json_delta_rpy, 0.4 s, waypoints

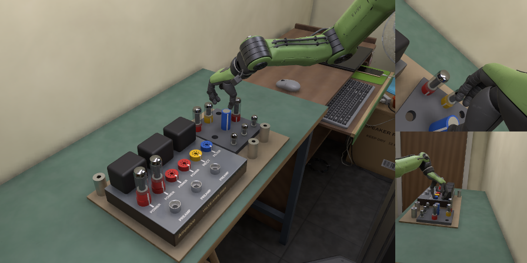R 374 -415 132, -12 -12 -99, 60 -80 2, 39, tips 16 20 124, 24 74 125, 7 74 125, -10 40 66. Base. Camera 635 435 653, -17 -80 -58, -98 21 -1

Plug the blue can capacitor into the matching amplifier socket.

{"arm": {"position": {"x": -13.4, "y": -11.2, "z": -4.8}, "rotation": {"roll": -0.7, "pitch": 1.0, "yaw": -2.1}, "grip": 0.40, "thumb": {"thumb_x": -0.1, "thumb_y": 0.1, "thumb_z": 0.0}, "index": {"index_x": 0.7, "index_y": -0.7, "index_z": 0.0}, "middle": {"middle_x": 0.0, "middle_y": 0.3, "middle_z": 0.1}, "ring": {"ring_x": 0.0, "ring_y": 0.2, "ring_z": -0.3}}}
